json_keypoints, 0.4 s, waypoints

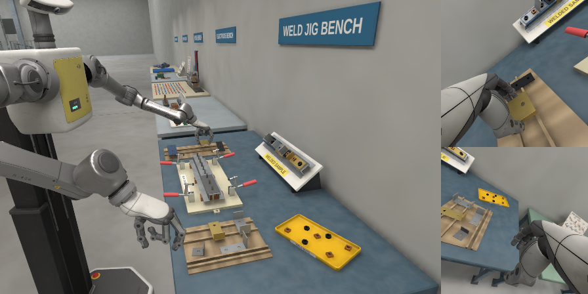R 489 -499 187, 0 0 -100, 100 -9 0, 58, tips 13 14 134, 25 88 136, 6 88 136, -11 44 71. L 566 587 52, 0 0 -100, -98 -20 0, 48, tips 13 -19 134, 26 -83 135, 7 -83 135, -11 -45 61. Base. Camera 633 -1065 649, 2 93 -36, 100 -3 -3
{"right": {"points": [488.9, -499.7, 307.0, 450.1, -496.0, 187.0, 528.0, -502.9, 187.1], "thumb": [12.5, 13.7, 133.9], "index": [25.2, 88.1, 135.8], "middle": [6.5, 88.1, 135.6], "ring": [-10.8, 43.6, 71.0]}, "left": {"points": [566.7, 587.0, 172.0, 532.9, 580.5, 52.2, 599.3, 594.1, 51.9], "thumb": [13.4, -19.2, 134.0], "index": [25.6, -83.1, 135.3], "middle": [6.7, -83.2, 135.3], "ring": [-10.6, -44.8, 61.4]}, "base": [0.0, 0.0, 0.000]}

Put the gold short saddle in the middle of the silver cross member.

{"right": {"points": [488.5, -499.9, 307.0, 449.6, -496.4, 186.9, 528.0, -503.1, 187.1], "thumb": [12.4, 13.8, 133.9], "index": [26.2, 88.2, 135.9], "middle": [6.5, 88.6, 135.6], "ring": [-10.8, 43.7, 70.6]}, "left": {"points": [566.9, 573.1, 201.3, 540.5, 568.1, 81.4, 592.1, 578.7, 81.2], "thumb": [15.4, -51.0, 125.4], "index": [23.8, -65.5, 132.3], "middle": [6.2, -65.3, 129.8], "ring": [-10.6, -46.3, 60.5]}, "base": [0.0, -0.2, 0.000]}
